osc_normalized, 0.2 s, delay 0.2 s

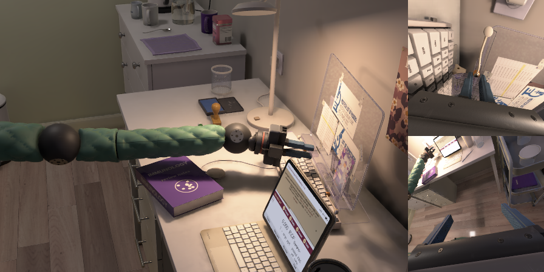R 507 -515 238, 61 45 -65, 39 -89 -25, 110. L 1298 382 96, 98 -12 -13, 14 1 99, 15. Camera 1032 -911 860, -2 87 -48, 100 2 0

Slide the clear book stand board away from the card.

[0.000, 0.000, 0.000, 0.000, 0.000, 0.000, -1.00, -0.012, 0.028, 0.000, 0.000, 0.000, -0.006, 1.00]
